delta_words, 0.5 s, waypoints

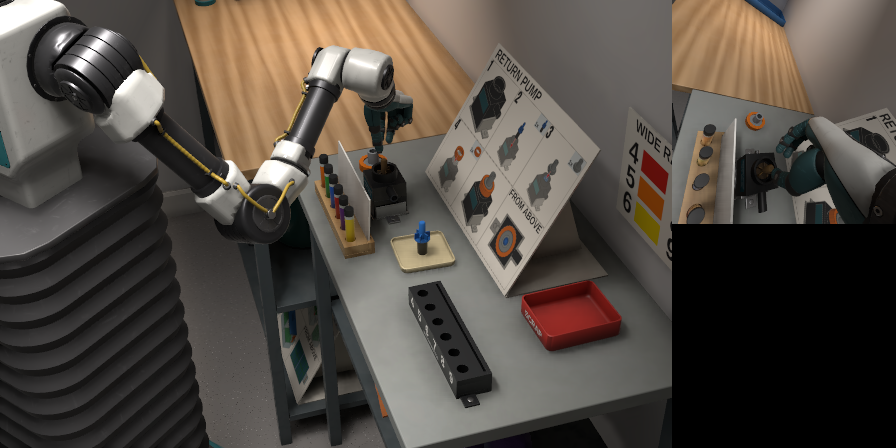R 31 952 1611, 0 100 0, 32 0 95, 22, tips 15 28 124, 23 65 125, 6 65 125, -10 41 66, -21 40 60. Base. Camera 1098, -3 58 82, 100 6 0

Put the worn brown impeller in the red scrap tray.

R down 37 near 4 tipaway 0 close 1t500500500i500500500m500501500r500500499l500499500 B500500500
